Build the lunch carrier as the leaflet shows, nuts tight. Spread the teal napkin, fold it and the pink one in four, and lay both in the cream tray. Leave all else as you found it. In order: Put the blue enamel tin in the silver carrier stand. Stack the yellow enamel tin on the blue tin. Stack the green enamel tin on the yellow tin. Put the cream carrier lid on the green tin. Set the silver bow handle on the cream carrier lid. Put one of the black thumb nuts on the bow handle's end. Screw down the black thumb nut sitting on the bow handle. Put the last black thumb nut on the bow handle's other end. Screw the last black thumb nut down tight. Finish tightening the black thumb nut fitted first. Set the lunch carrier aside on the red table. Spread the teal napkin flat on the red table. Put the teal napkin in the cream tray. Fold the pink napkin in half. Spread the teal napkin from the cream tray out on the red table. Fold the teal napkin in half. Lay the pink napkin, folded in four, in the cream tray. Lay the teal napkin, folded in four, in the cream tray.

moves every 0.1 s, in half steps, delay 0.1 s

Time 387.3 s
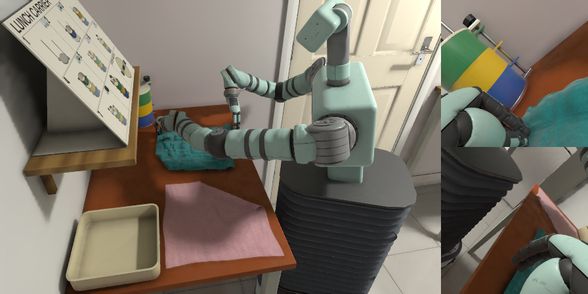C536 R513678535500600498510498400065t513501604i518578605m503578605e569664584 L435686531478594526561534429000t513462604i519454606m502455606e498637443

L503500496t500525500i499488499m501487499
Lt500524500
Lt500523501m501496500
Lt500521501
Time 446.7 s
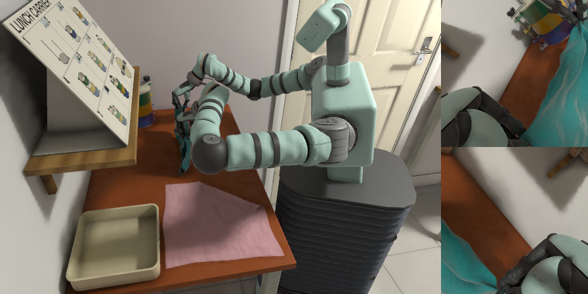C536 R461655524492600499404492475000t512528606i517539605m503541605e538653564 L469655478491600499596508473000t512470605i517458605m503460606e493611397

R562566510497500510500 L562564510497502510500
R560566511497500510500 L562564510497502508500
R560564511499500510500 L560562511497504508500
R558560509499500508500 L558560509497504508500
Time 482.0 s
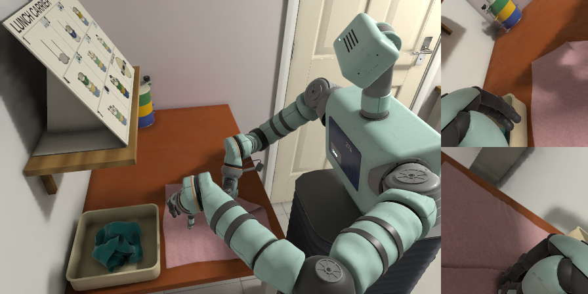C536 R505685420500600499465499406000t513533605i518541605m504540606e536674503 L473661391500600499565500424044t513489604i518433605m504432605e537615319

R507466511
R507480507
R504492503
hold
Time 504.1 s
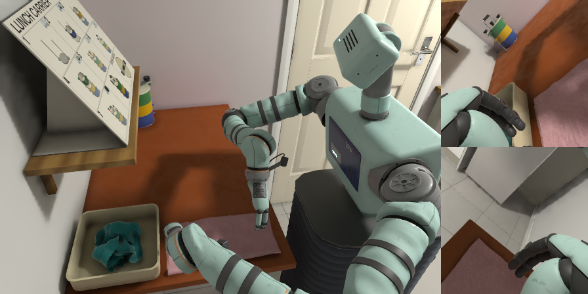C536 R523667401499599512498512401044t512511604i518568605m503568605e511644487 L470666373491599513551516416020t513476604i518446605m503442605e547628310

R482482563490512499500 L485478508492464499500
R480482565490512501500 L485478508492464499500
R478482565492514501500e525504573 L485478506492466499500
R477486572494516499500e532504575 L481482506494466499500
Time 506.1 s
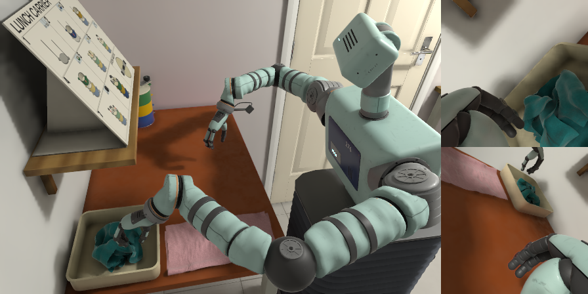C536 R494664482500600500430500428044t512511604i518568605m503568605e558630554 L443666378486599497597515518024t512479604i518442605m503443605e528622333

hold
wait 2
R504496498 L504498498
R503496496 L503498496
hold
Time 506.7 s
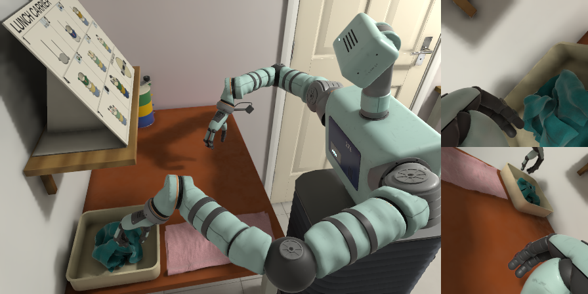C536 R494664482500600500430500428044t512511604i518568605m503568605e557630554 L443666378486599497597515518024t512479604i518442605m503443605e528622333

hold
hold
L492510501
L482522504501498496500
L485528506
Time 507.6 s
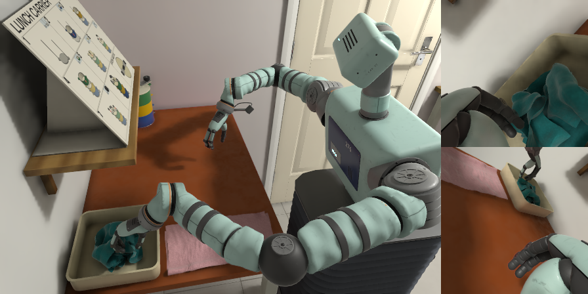C536 R494664482500600500430500428044t512511604i518568605m503568605e557630554 L439674379488599497597512519024t512479604i518442605m503443605e527626338

L504524498e499508506
L502512500
L502500500
hold
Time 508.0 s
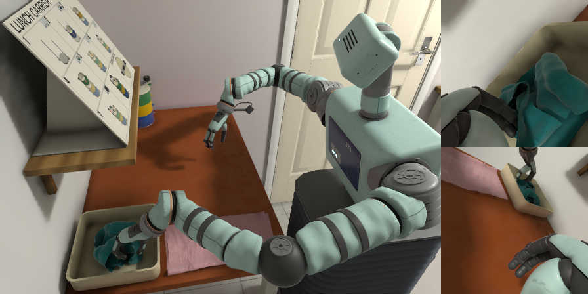C536 R494664482500600500430500428044t512511604i518568605m503568605e557630554 L439680379488599497597512519024t512479604i518442605m503443605e527628339

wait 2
Lt500497500i500503500m500503500
Lt500495500i500505500m500505500
hold
Lt500496500i500505500m500505500
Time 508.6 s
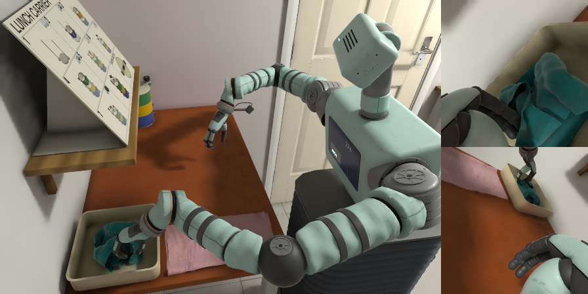C536 R494664482500600500430500428044t512511604i518568605m503568605e557630554 L439680379488599497597512519020t513477604i518445605m503445605e527628339

Lt500496500i500505500m500505500
Lt500496500i500505500m500505500
Lt500496500i500505500m500505500
Lt500496500i500505500m500505500
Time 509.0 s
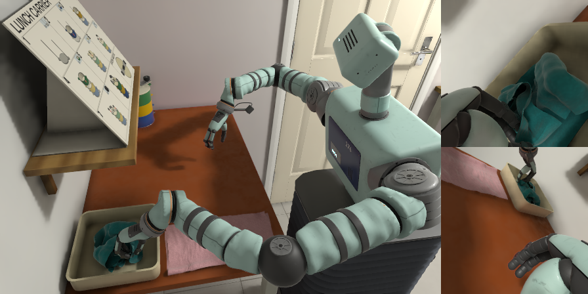C536 R494664482500600500430500428044t512511604i518568605m503568605e557630554 L439680379488599497597512519008t513472604i518451605m503451605e527628339

Lt500496500i500505500m500505500
Lt500496500i500506500m500505500
Lt500496500i500506499m500505500
Lt500495500i500506499m500505500
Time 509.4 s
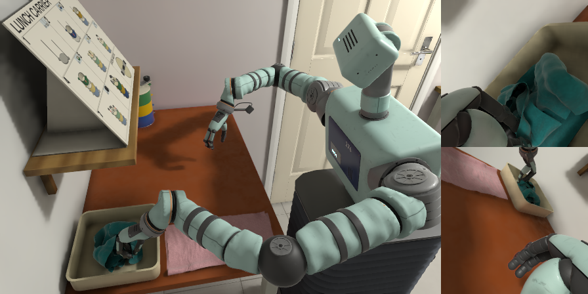C536 R494664482500600500430500428044t512511604i518568605m503568605e557630554 L439680379488599497597512519000t513468604i518456606m503456605e527628339

Lt500494500m500505500
Lt500493499i499505498
Li499505498m501503499
Lt501488496i499507497m501505497
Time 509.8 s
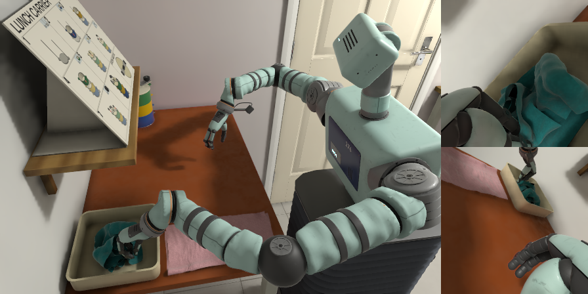C536 R494664482500600500430500428044t512511604i518568605m503568605e557630554 L439680379488599497597512519000t512468606i518459605m503460607e527628339

Lt502486495i499508497
hold
hold
hold
L510484499500500502500
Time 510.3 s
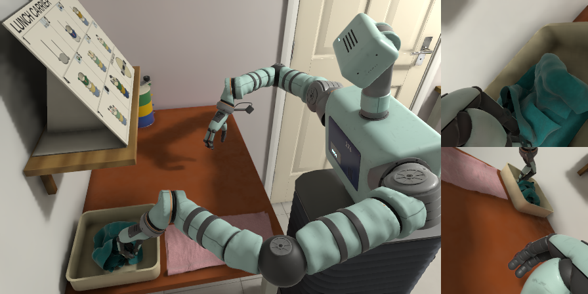C536 R494664482500600500430500428044t512511604i518568605m503568605e557630554 L439680379488599497597512519000t512468606i519460605m503461606e527628339

L516470500501500504500
L518460500499500504500
L520458501499500506500
L522456501501500506500
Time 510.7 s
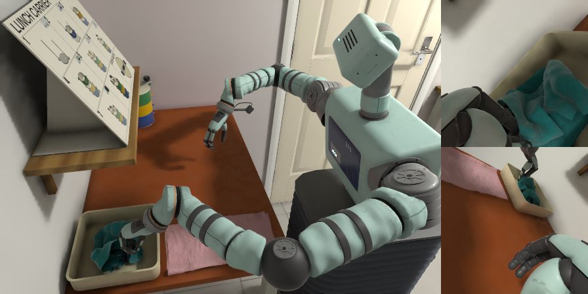C536 R494664482500600500430500428044t512511604i518568605m503568605e557630554 L441675379486599497597515518000t512468606i519460605m503461606e528626336

L523458503501500504500
L518462502499500504500
L514470500499500504500
L508482501
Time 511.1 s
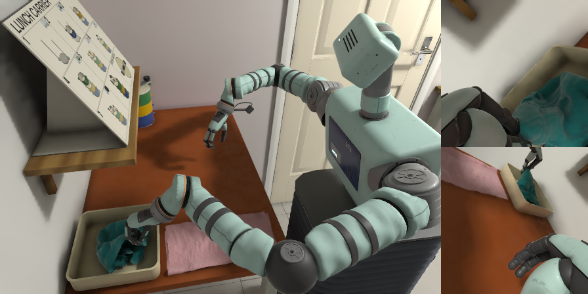C536 R494664482500600500430500428044t512511604i518568605m503568605e557630554 L445666380481598497596519518000t512468606i519460605m503461606e529623332

L504492499
hold
hold
hold
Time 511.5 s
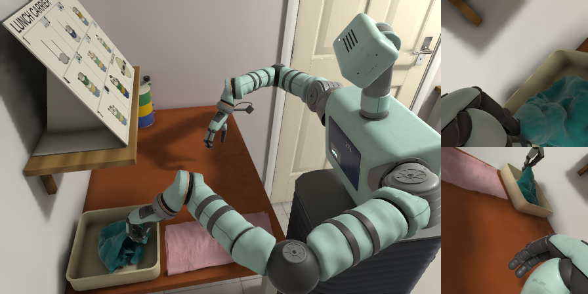C536 R494664482500600500430500428044t512511604i518568605m503568605e557630554 L446664380481598496596520518000t512468606i519460605m503461606e529622332

hold
hold
R504492516496496502500 L502484514499504504500
R506486533493492505500 L502468532497508508500
R508482547491488507500 L502454548496510513500
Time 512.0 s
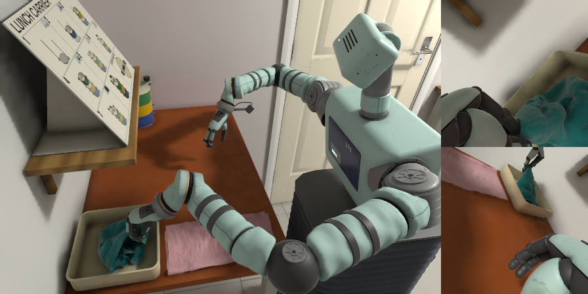C536 R494664483500600499431499428044t512511604i518568605m503568605e559630555 L446663381480598496596521517000t512468606i519460605m503461606e529622332

R509480553491484507500 L501446558494512515500e486478530
R509480557489484507500e541528503 L502444560494512515500
R507480558489484507500e534536500 L502446562494514513500
R507480556491482507500 L506448564493516511500
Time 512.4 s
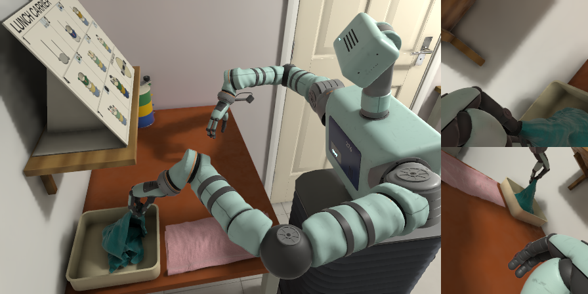C536 R496660494495599491440489421044t512511604i518568605m503568605e570633558 L445653393469595494595531508000t512468606i519460605m503461606e526617338

R507478556491482507500 L514450565493516509500
R507478556489484507500 L525454567493518507500
R509480555489484507500 L533458570492522503500
R507480556491482507500 L539462572492522501500
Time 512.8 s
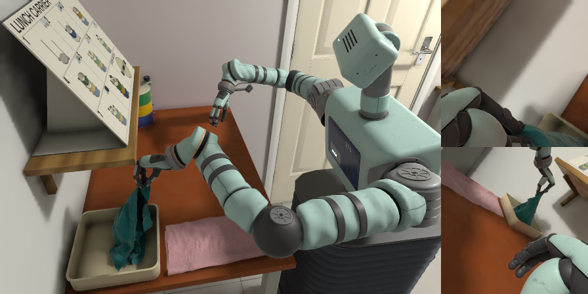C536 R496657505491598482450480416044t512511604i518568605m503568605e576639557 L446643406463593493593537496000t512468606i519460605m503461606e523613345

R507480554491484507500 L542462573492522499500e494472535
R505482542493488505500 L541460571492522499500
R506486530494490503500 L541456569492522499500
R504492516 L540450561494522499500
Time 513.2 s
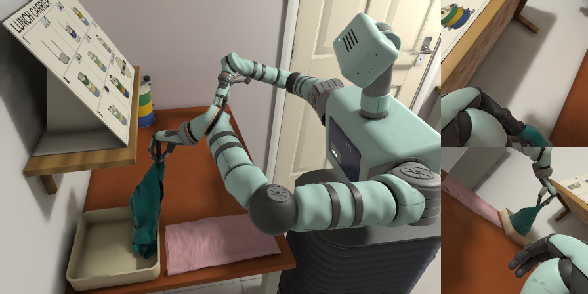C536 R497653518488595472463470412044t512511604i518568605m503568605e578640557 L455634425461592493590536476000t512468606i519461605m503461606e522607353

R502494504 L537440556496520499500
L534432548496518501500
L533424540498518502500
L531422538500518502500
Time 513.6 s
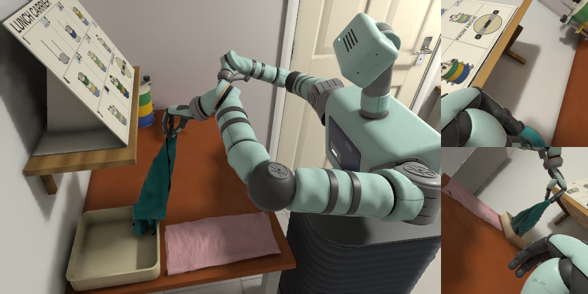C536 R497652521489595471465469412044t512511604i518568605m503568605e577640557 L463622438461592495585534461000t512468606i519461605m503461606e522600360

L531420536500516502500
L531420536500516502500
L531420536500516502500
L531420534500516502500
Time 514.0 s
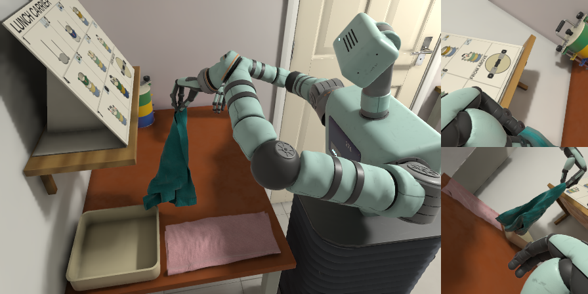C536 R497652521489595471465469412044t512511604i518568605m503568605e577640557 L468608446459591499580535451000t512468606i519461605m503461606e523592365

L529420535500516502500
L529422535498516502500
L528424533498514502500
L523440525500512502500
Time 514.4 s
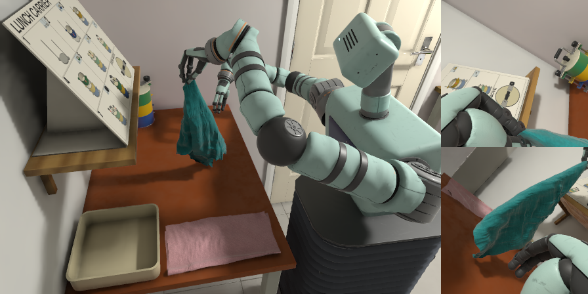C536 R497652521489595471465469412044t512511604i518568605m503568605e577640557 L475588456459591504572535440000t512468605i519461605m503461606e527583372

L518458518502508502500
L511478507
L504490499500502500500
hold
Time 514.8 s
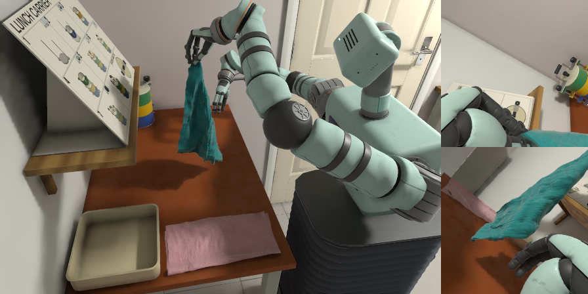C536 R497652521489595471465469412044t512511604i518568605m503568605e577640557 L478579461458591506568536436000t512468605i519461605m503461606e529579377

hold
hold
hold
hold
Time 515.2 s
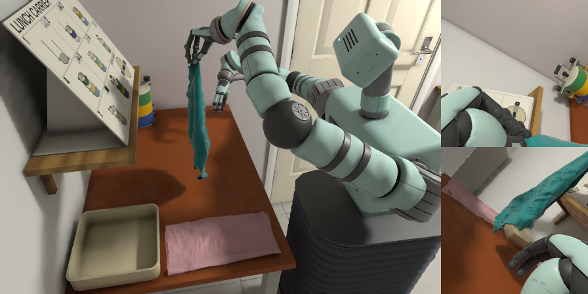C536 R497652521489595471465469412044t512511604i518568605m503568605e577640557 L478579461459591506568535436000t511468605i519461605m503461606e529579377

hold
hold
hold
hold
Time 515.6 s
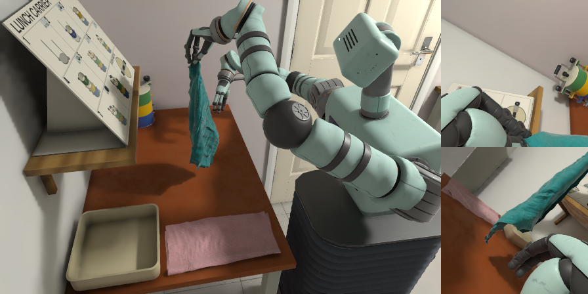C536 R497652521489595471465469412044t512511604i518568605m503568605e577640557 L478579460459591506568535436000t511468605i519461605m503461606e529579377

hold
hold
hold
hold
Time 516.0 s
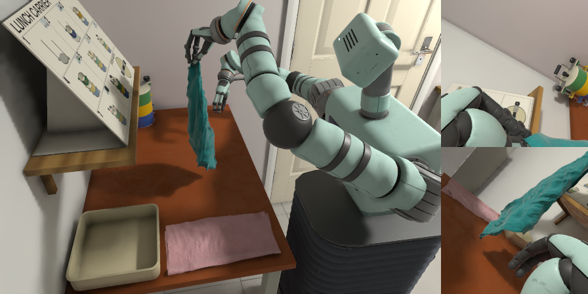C536 R497652521489595471465469412044t512511604i518568605m503568605e577640557 L478579460459591506568535436000t511468605i519461605m503461606e529579377

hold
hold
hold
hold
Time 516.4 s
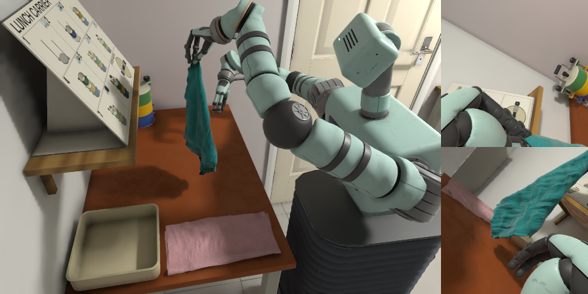C536 R497652521489595471465469412044t512511604i518568605m503568605e577640557 L478579460459591506568535436000t511468605i519461605m503461606e529579377

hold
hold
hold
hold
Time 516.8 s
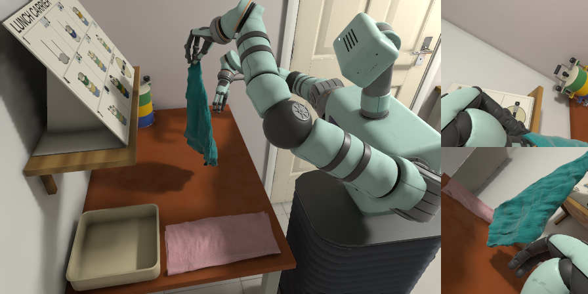C536 R497652521489595471465469412044t512511604i518568605m503568605e577640557 L478579460459591506568535436000t512468605i519461605m503461606e529579377

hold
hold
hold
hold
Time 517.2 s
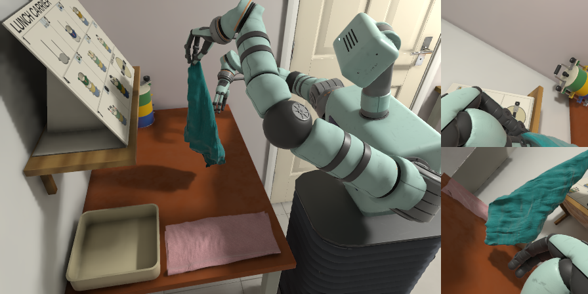C536 R497652521489595471465469412044t512511604i518568605m503568605e577640557 L478579460459591506568535436000t511468605i519461605m503461606e529579377

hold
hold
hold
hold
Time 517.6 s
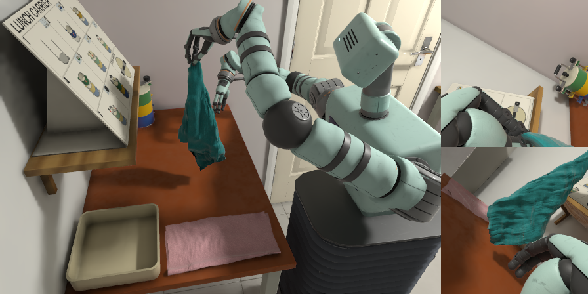C536 R497652521489595471465469412044t512511604i518568605m503568605e577640557 L478579460459591506568535436000t511468605i519461605m503461606e529579377

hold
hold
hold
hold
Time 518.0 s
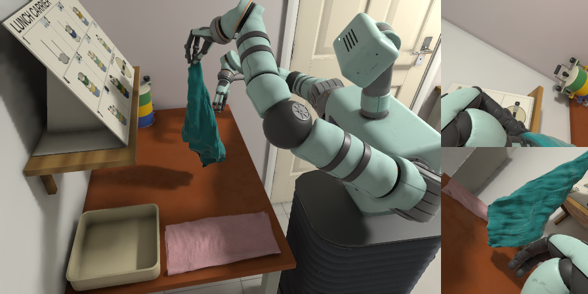C536 R497652521489595471465469412044t512511604i518568605m503568605e577640557 L478579460459591506568535436000t511468605i519461605m503461606e529579377

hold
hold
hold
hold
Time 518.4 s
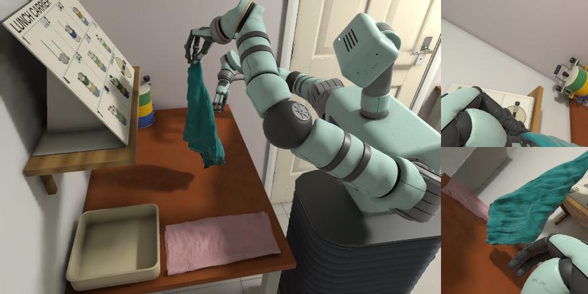C536 R497652521489595471465469412044t512511604i518568605m503568605e577640557 L478579460459591506568535436000t512468605i519461605m503461606e529579377

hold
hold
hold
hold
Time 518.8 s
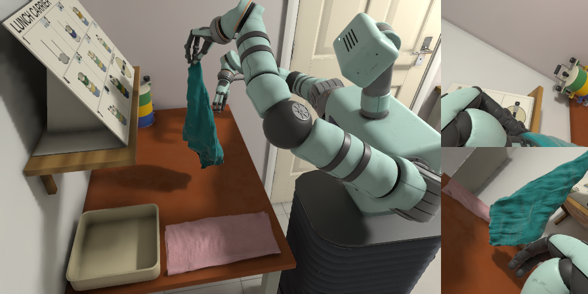C536 R497652521489595471465469412044t512511604i518568605m503568605e577640557 L478579460459591506568535436000t512468605i519461605m503461606e529579377

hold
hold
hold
L499500496502506500500t502485495m501505497
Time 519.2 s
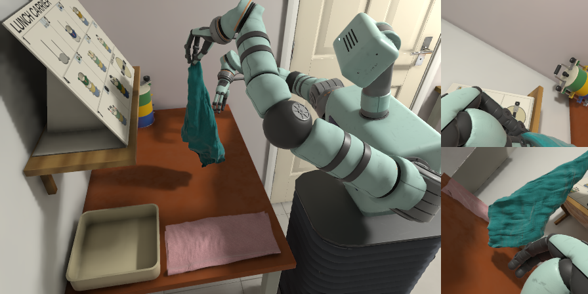C536 R497652521489595471465469412044t512511604i518568605m503568605e577640557 L478579460459591506568535436000t511468605i519461605m503461606e529579377

L493502495506512499500t502484494i497508496
L485504494510520497500
L479508495511528495500
L475510495512532496500t503484495
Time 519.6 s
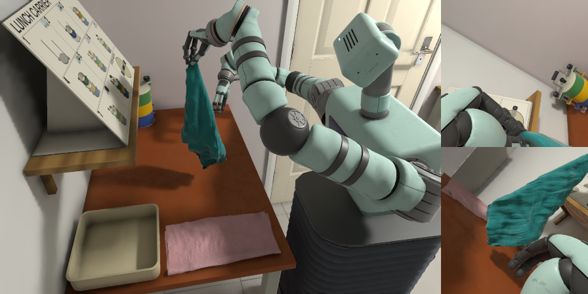C536 R497652521489595471465469412044t512511604i518568605m503568605e577640557 L476580460461591513563537431000t511467605i517460605m504460606e527582375

L473510493514532496500
L475508493514532496500
L475508495514532496500
L473510495514532496500m500506497
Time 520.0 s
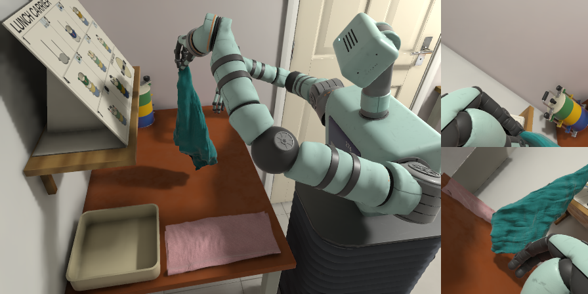C536 R497652521489595471465469412044t512511604i518568605m503568605e577640557 L470583460469590531546542422000t510467605i516460605m504460606e524591373

L473510493514532496500
L475510495514532496500
L479508497512528496500
L485506496508520499500
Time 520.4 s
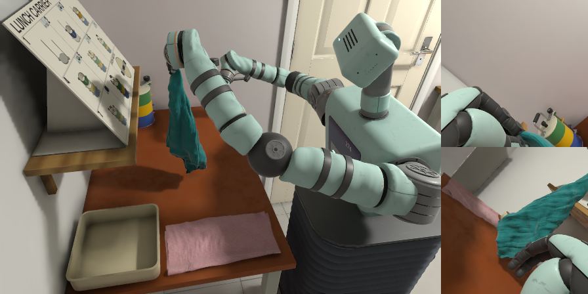C536 R497652521489595471465469412044t512511604i518568605m503568605e577640557 L464585460482587546528549418000t510467605i516460605m503460606e523597379

L494504497506514499500
hold
hold
hold
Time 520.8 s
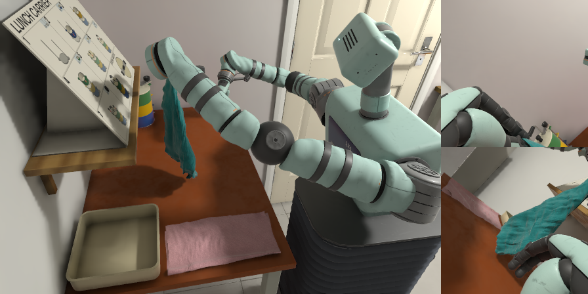C536 R497652521489595471465469412044t512511604i518568605m503568605e577640557 L461587460489585552519553417000t509467605i516460605m503460606e525595385

hold
hold
hold
L507498495
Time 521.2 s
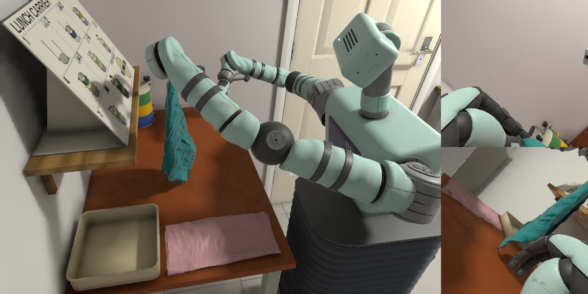C536 R497652521489595471465469412044t512511604i518568605m503568605e577640557 L461587460489585552519553417000t509467605i516460605m503460606e525595385

hold
hold
hold
hold
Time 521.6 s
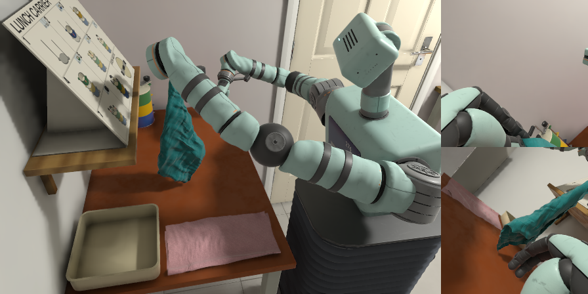C536 R497652521489595471465469412044t512511604i518568605m503568605e577640557 L462587460488585552519553417000t509467605i516460605m503460606e524595384

hold
hold
hold
hold
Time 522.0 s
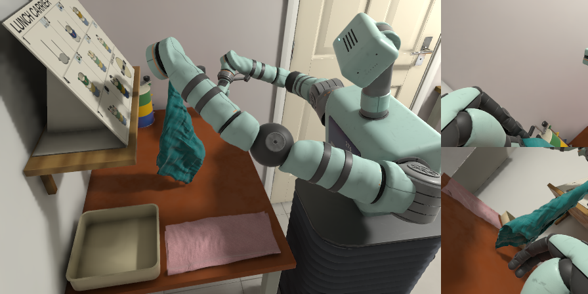C536 R497652521489595471465469412044t512511604i518568605m503568605e577640557 L462587460488585552519553417000t509467605i516460605m503460606e524595384

hold
hold
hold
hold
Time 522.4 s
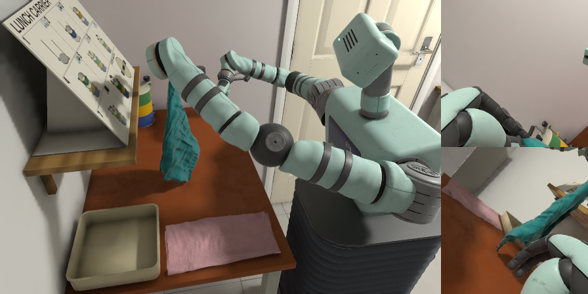C536 R497652521489595471465469412044t512511604i518568605m503568605e577640557 L461587460488585552519553417000t509467605i516460605m503460606e524595384

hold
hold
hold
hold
